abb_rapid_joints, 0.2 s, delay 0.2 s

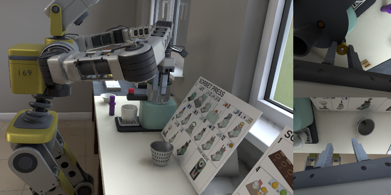R joints 104 44 -82 108 -75 103 -128, 398 -169 241, 0 0 -100, 26 -97 0, 46. L joints 102 31 -85 90 100 -101 -83, 465 119 227, 0 0 -100, -59 81 0, 26. Torso joints 388. Base. Camera 142 -1063 497, 22 93 -30, 97 -21 8
T_ROB_R: MoveAbsJ [104.1,44.4,-82.4,108.4,-74.7,103.3,-128.5], vmax, fine, tool0;
T_ROB_R: g_MoveTo 46.3;
T_ROB_L: MoveAbsJ [101.6,30.7,-84.9,90.1,100.4,-100.8,-83.0], vmax, fine, tool0;
T_ROB_L: g_MoveTo 26.2;
Set_torso [387.9];
Set_base [0.0,0.0,0.0];

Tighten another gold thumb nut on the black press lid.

T_ROB_R: MoveAbsJ [104.1,44.3,-82.4,108.5,-74.7,103.3,-128.3], vmax, fine, tool0;
T_ROB_L: MoveAbsJ [101.4,30.9,-84.5,90.3,100.2,-101.1,-105.1], vmax, fine, tool0;
T_ROB_L: g_MoveTo 17.4;
Set_base [-0.2,0.0,0.0];
